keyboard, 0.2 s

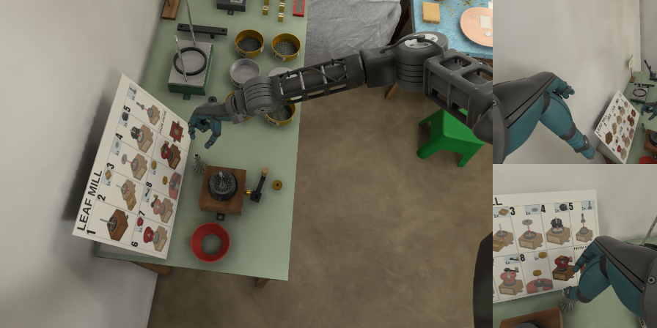R -118 868 429, -32 83 -46, -83 -1 56, 19, tips 15 23 124, 15 71 126, 6 44 74, -10 40 66. L -214 320 -7, 1 94 33, 69 23 -69, 96, tips 15 12 123, 21 -106 124, 4 -106 125, -13 -107 122. Camera 1022, 1 92 38, 100 -1 0

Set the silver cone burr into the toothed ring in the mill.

R> f19 w10 q5
